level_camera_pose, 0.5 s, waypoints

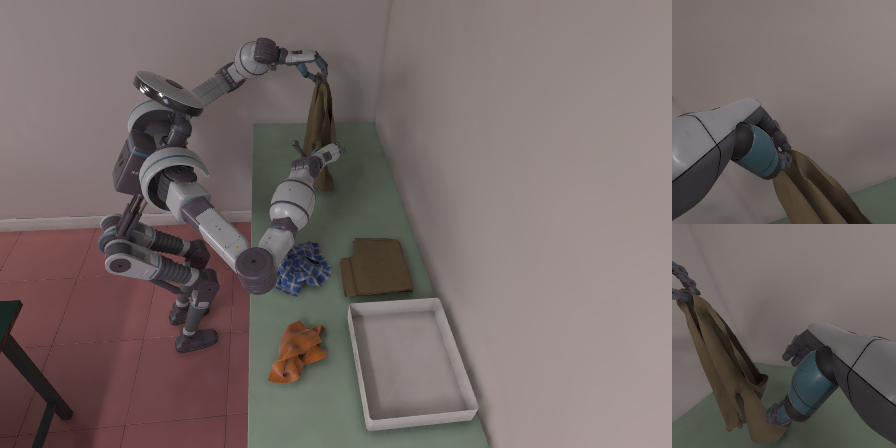R 14 1041 1520, -14 58 80, 91 -24 34, 88, tips 21 4 153, 29 112 155, 5 112 155. L -12 830 1754, 60 80 5, -78 60 -17, 0, tips 23 -52 151, 29 -71 155, 6 -68 153. Base. Camera 1371, 4 69 73, 100 -6 0
R503760630486558580591476534088t500500500i500500500m500500500 L497707689560580505422560483000t500500500i500500500m500500500 B500500500

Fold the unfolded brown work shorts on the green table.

R507765640489538592598487517088t500501500i500499500m500499500 L497707688560580505422560483000t502483493i500516494m500504498
